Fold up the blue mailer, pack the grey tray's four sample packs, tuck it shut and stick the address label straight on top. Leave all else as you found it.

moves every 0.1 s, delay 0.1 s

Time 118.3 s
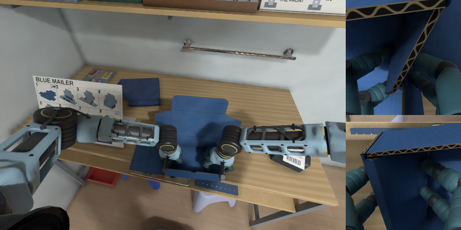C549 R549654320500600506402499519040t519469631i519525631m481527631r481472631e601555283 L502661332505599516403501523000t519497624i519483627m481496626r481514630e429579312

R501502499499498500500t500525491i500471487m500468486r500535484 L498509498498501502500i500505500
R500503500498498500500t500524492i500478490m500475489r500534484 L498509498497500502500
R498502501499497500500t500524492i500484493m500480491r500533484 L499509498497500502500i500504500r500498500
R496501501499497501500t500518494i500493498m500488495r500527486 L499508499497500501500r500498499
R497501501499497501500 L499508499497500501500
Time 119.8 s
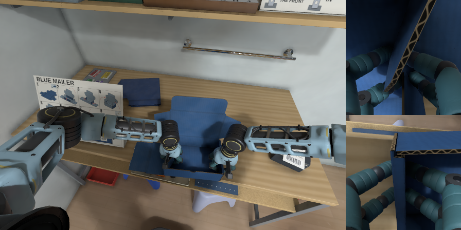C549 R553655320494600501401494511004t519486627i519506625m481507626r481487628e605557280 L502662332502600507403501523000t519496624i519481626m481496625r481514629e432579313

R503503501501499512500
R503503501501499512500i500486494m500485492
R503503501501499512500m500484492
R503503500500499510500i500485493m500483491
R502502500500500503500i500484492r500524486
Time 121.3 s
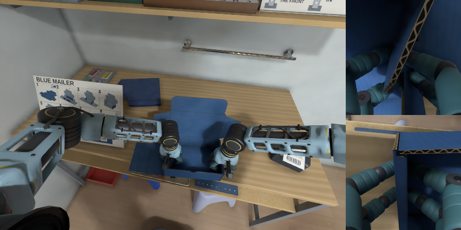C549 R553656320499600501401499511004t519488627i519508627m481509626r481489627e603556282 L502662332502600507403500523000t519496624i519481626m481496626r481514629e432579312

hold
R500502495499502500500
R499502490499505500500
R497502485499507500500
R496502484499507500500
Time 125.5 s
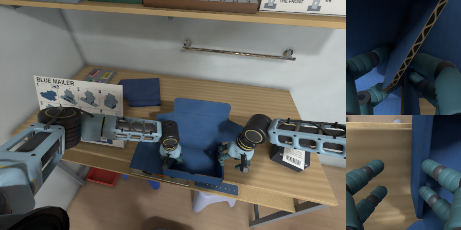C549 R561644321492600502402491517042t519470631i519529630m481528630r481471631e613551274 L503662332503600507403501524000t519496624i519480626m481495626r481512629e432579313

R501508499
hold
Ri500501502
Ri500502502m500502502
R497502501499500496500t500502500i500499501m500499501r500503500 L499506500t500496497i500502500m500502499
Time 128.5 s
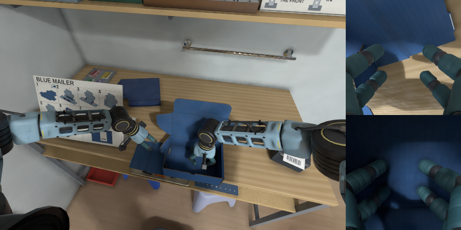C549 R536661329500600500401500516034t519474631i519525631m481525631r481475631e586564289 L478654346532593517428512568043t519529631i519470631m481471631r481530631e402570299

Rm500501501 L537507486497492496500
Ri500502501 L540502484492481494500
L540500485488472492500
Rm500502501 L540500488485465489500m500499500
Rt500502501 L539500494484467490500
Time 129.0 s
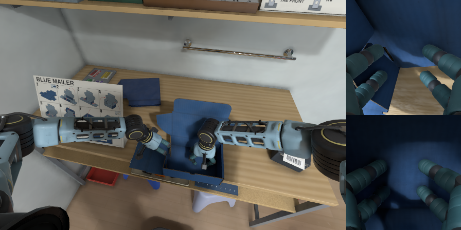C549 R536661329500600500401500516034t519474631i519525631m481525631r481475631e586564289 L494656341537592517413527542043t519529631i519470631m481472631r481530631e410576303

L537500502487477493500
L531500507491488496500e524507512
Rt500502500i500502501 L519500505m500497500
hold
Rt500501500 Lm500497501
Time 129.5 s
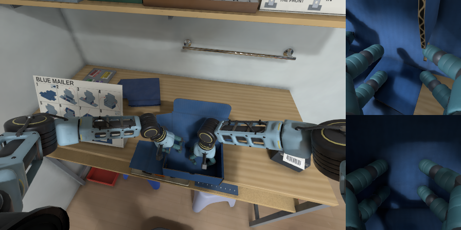C549 R536661329500600500401500516034t519475631i519525631m481525631r481475631e585564289 L505656342540591513409537519043t519529631i519470631m481471631r481530631e418580306

hold
Rm500502500 L500500501
Ri500502500 L498495499
L493484494
L487474491500500501500m500501500
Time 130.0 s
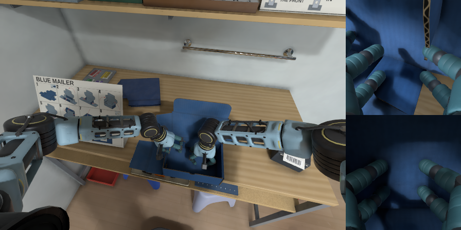C549 R536661329500600500401500516034t519475631i519526631m481526631r481475631e585564289 L504654341540591513409537519043t519529631i519470631m481469632r481530631e416579306

L483468490499500502500
L479469490499500504500
L476474490498500506500
L467482490499500509500
Rm500501501 L454491490501499511500
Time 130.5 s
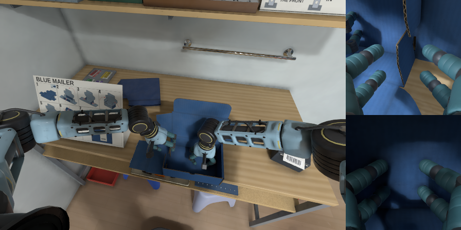C549 R536661329500600500401500516034t519475631i519526631m481526631r481475631e585564289 L494641337534593512407531518043t519529631i519470631m481470632r481530631e407571303

L442500487505499513500
L437508483508498512500
Rt499500500i500502501 L439517478513497511500
L443528473520496509500
L452536468527497506500
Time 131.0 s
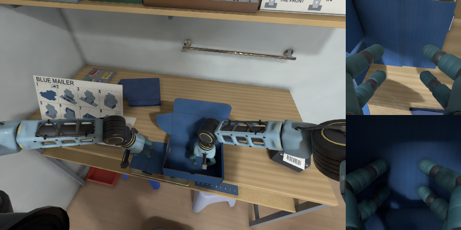C549 R536661329500600500401500516034t518474631i519525631m481525631r481474631e586564289 L468646329517594529402512517043t519529631i519470631m481470632r481530631e392566288

L464540464532497504500
L476542462535498501500
Rt500501500 L485543463537498499500e510540491
L493543469533499497500
L499540482522500497500
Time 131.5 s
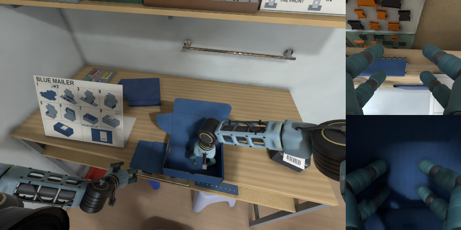C549 R536661330500600500401500516034t518474631i519525631m481525631r481474631e586564290 L456664315512569572401500516043t519529631i519470631m481470632r481530631e392577280

L502534494
Ri500503501 L502521500
hold
L501502500
Rm500502500
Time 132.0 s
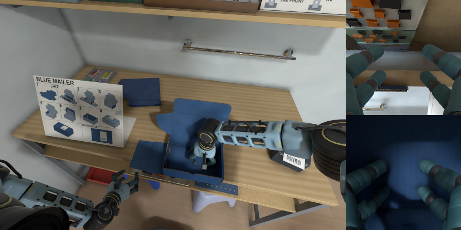C549 R536661330500600500401500516034t518475631i519525631m481525631r481474631e586564290 L456673314513562578401500517043t519529631i519470631m481470632r481530631e396585280

hold
L501500505
L504501517
Rm500502501 L504497524
L502483520501502502500
L498468512500505504500
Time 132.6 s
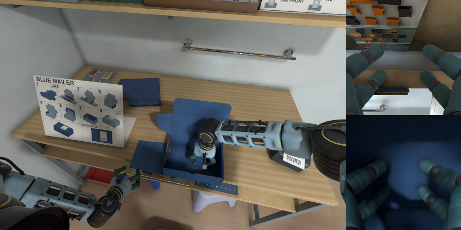C549 R536661329500600500401500516034t518475631i519525631m481526631r481474631e586564289 L457671320513562578401500517043t519529631i519470631m481470632r481530631e396583281

L498457506498507505500m500501499
L501453506494509506500
Rt500501501 L506451505489512507500
L512452506484515507500
L519453506479517506500
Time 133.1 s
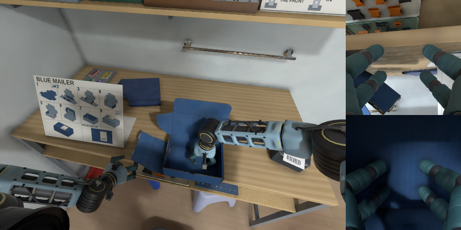C549 R536661330500600500401500517034t518475631i519525631m481526631r481474631e586564290 L458652322518572567406493533043t519529631i519470631m481471631r481530631e387567278

Ri500503501 L526456507475518503500
L534462507472517499500
L541469507470515493500
Rt501500500m500501500 L544479507468512487500
L544487507468508481500m500500501
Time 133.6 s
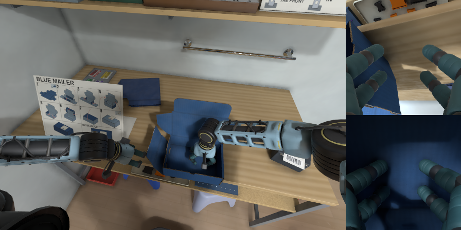C549 R536661330500600500401500516034t519475631i519525631m481526631r481475631e586564289 L472637324533591526416515553043t519529631i519470631m481471631r481530631e388560282

L540493508469502476500
L537498510471497473500e515508522
Ri500504501 L533501513475493473500m500499500e514513517
L531504515480490476500e515516515
L530507511483487483500m500498500
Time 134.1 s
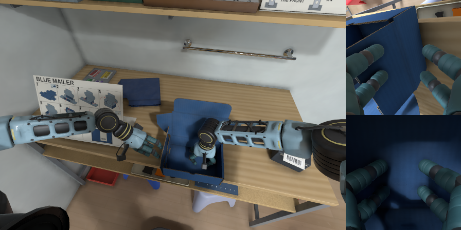C549 R536661329500600500401500516034t519475631i519525631m481526631r481474631e586564289 L488636328565575493430563534043t519529631i519470631m481472631r481530631e395565291

Rm500501501 L529511507485486491500m500497500
Rt500500501 L525518501490489500500
L520522498495492508500
L515519497500496517500m500500501
L511512498503497524500m500501500
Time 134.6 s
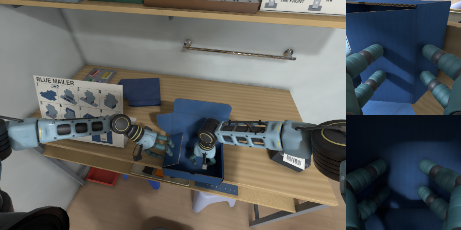C549 R536661329500600500401500516034t519475631i519525631m481526631r481474631e586564289 L498643329566575493426566514044t519529631i519469631m481469631r481530631e402571298

L509507499505499528500i500502501
Rr500500501 L508505499506499530500e532491529
L507505500507499531500i500502501
L506507500507499532500
Rt500499500r500501500 L506509501506499529500
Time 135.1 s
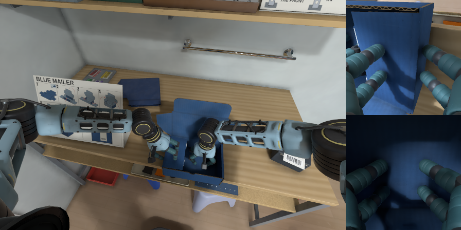C549 R536661329500600500401500516034t519475631i519526631m481526631r481475631e586564289 L500646329528596500405527517042t519529631i519471632m481471631r481530631e416567310

Rr500501500 L505513500505499524500
Rr500500499 L503521500504499518500
Rr500500499 L501525500503499513500
Rr500500501 L500519500i500499500
Rr500500501
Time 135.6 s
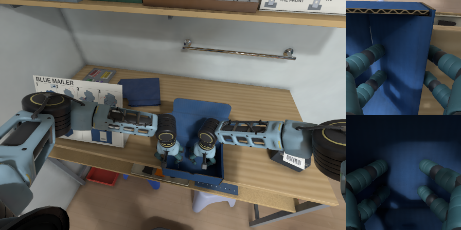C549 R536661329499600500401499516034t519475631i519526631m481526631r481475631e586564289 L501654329502600505401501516042t519529631i519471632m481471631r481530631e430570315

hold
Li500500499
Rt499499501m500500499 L500501500
Rm500500499 Lt500495500i500501500r500495500
Ri500503501m500499500 L499502500i500500501
Rr500499500 L498502501499500501500t500495500i500500501r500495500
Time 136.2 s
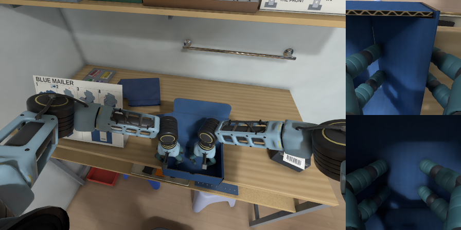C549 R536661329500600500401500517034t519475631i519526631m481526631r481475631e586564289 L501654329501600505401501516041t519527631i519470631m481470631r481527631e430571315

L497503501t500501500r500495500
Rt500498500 L497503501498500501500r500495500
L497503501r500495500
L497502501498501500500t500492498i500510498m500509498r500492498
Rm500501500 L497502501
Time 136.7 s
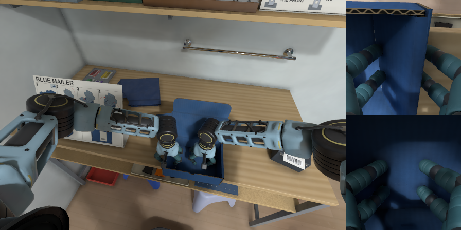C549 R536661329499600500401499517034t519474631i519525631m481525631r481475631e586564289 L499655329501600503401500516040t519526631i519469632m481470631r481521631e430571315

L497503501
Rt499499501r500499501 L497502501499500500500t500497499i500508498m500508498r500494498
L497502501498500501500t500495499i500510497m500510498r500492497
L497502501t500495499i500511497m500511498r500491497
Rr500499501 L498502501498500499500t500494499i500511497m500511497r500490497
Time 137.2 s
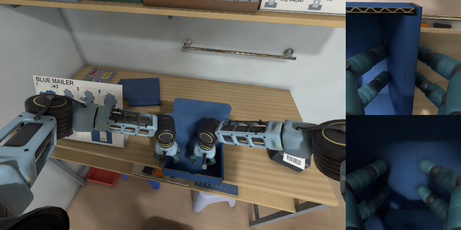C549 R536661329500600500401500517034t518475631i519526631m481525631r481475631e586564289 L498656329500600501401500517022t519516629i519478629m481478630r481515629e429571315

Rt500498501 L497501501498500495500t500495499i500511497m500511497r500490497
L496500501498500492500t500495499i500512497m500513497r500489497
L496500501498500490500t500494498i500513496m500513496r500488496
L497499501498500489500i500515495m500515495
L497499501498500489500t500494498i500517494m500518494r500488495
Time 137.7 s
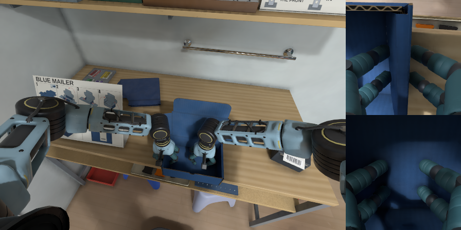C549 R536661329500600500401500517034t518475631i519526631m481525631r481475631e585564289 L497656329512599498402512516018t519513629i519479630m481479630r481513629e423571312

L497499501498500488500i500518494m500519493r500487495e482496493
L496499501498500488500t500493497i500519493m500520492r500486494
Rr500498501 L497498501i500520492m500521491r500485493
L498498501500500500500t500493497i500520491m500521491r500485493
L500497501502501508500i500519491m500520491r500485493
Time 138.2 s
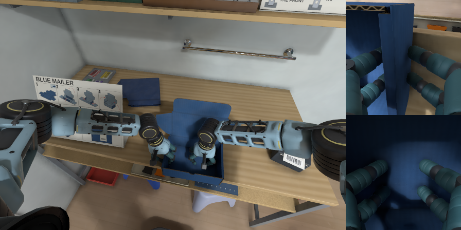C549 R536661329500600500401500517034t518475631i519525631m481525631r481475631e586564289 L497656329522597496404523516008t519510627i519486628m481486628r481509627e418571310

Ri500503501 L501497501503501513500t500493497r500485493
Rt500498501 L502497500503500514500t500490497i500517493m500518492r500481491
Rm500500501 L502497500503500515500t500489496i500517492m500518491r500479489
L502497500502500513500t500488495i500518491m500519490r500478488
Lt500488494i500520490m500521489r500477487
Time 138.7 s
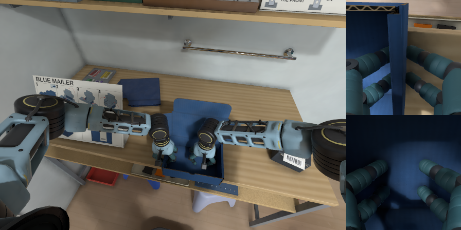C549 R536661329500600500401500517034t518475631i519525631m481525631r481474631e585564289 L497656330503600499401503517004t519508628i519488628m481488628r481508628e427570314

L501498500501500504500t500487494m500522489r500476486
Rt500498501r500499501 Lt500487493i500521489m500522488r500475484
Lt500486492i500522488m500523487r500474483
Rm500501500 Lt500485492m500524486
L501500500
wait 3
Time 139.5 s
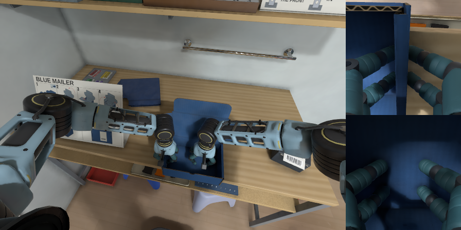C549 R536661329500600500401500517034t519474631i519525631m481525631r481474631e586564289 L497656330500600500401500517003t519508628i519489628m481489628r481508628e429570315

Lm500524487r500473482
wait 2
Rm500501501
Lt500488494i500518491m500519490r500478486
Rm500502501 L501499500t500495498i500507497m500508497r500491496
L500497500t500501500i500499500m500499500r500501500
Rm500502500 Lt500503500i500497500m500497500r500503500
Lt500504500i500496500m500495500r500504500
R501508498500501500500 L500498500t500517502i500484502m500484502r500518501
Ri500503501r500499500 Lt500517502i500483502m500483502
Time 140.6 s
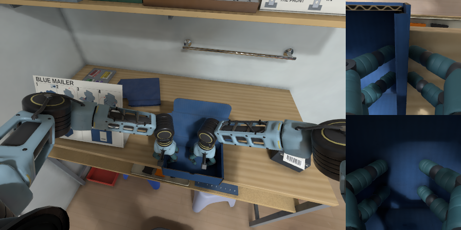C549 R536661329500600500401500517034t518475631i519525631m481526631r481475631e585564289 L497655330500600500401500517024t519520630i519479629m481479629r481519630e428570315

Lt500513502i500489502m500489502r500514501
Lt500506501i500495501r500507501
Li500499501
hold
hold
L500504503
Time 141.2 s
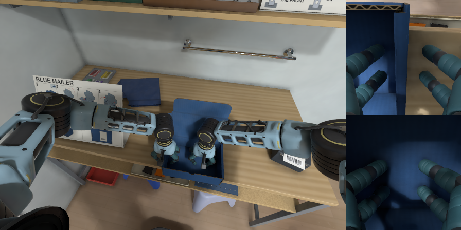C549 R536661329500600500401500517034t518474631i519525631m481525631r481474631e585564289 L497655330500600500401500517042t519529631i519471631m481471631r481529631e428570315

Rt501498500 L499508505
L494506505
Ri500504501 L489500504
Rm500502501 L487495502502500499500
L490493501505500499500
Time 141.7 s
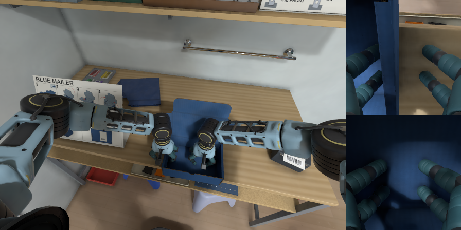C549 R536661329500600500401500517035t519474631i519525631m481525631r481474631e585564289 L493656332500600501401500517042t519529631i519471631m481471631r481529631e426570314

L494492499509500498500
Rt500499501 L496491498514500498500m500501500
L497491496523500496500
L497491495531500495500m500503500
Ri500504502 L498490494535500494500i500505499m500505499
